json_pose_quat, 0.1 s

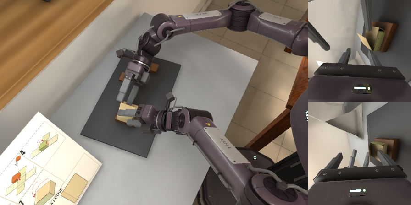R 665 -141 125, 34 84 -42, -16 -39 -91, 110. L 660 -87 95, 88 -22 -42, -41 10 -91, 55. Base. Camera 574 264 835, -1 -49 -87, -100 -4 3
{"right": {"position": [0.665, -0.141, 0.125], "rotation": [0.527, -0.828, 0.162, -0.105], "gripper": 0.110}, "left": {"position": [0.660, -0.087, 0.095], "rotation": [0.330, -0.517, 0.665, -0.426], "gripper": 0.055}, "base": [0.000, 0.000, 0.000]}

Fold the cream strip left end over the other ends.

{"right": {"position": [0.665, -0.140, 0.124], "rotation": [0.527, -0.827, 0.162, -0.105]}, "left": {"position": [0.660, -0.088, 0.096], "rotation": [0.329, -0.518, 0.665, -0.426]}}
